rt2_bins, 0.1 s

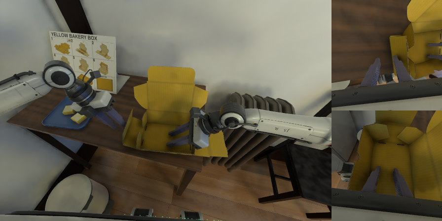R 401 -7 800, 9 65 -76, 99 -13 0, 40. L 427 211 846, 5 -31 -95, -5 -95 31, 40. Base. Head 3 49. Camera 147 4 1268, 66 3 -75, 5 -100 0

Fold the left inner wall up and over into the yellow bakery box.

0 128 128 129 128 128 128 164 129 138 123 128 130 128 175 128 128 128 128 128
